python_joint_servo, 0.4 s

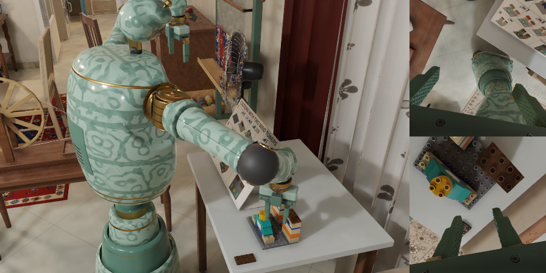R joints 89 85 -114 120 -130 74 -19, 346 -411 121, 0 -1 -100, 62 -78 1, 45. L joints 130 55 -85 124 -106 134 -154, 352 224 484, 1 2 -100, 1 -100 -2, 110. Torso joints 333. Base. Camera -320 -1088 932, 45 75 -49, 85 -52 -1
right.servo_j([1.556, 1.481, -1.994, 2.100, -2.268, 1.291, -0.325])
right.gripper.move(0.045)
left.servo_j([2.277, 0.957, -1.475, 2.172, -1.843, 2.331, -2.688])
left.gripper.move(0.110)
torso.move(0.333)
base.move(0.000, 0.000, 0.000)

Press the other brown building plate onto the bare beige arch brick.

right.servo_j([1.401, 1.614, -2.021, 2.241, -2.415, 1.173, 0.382])
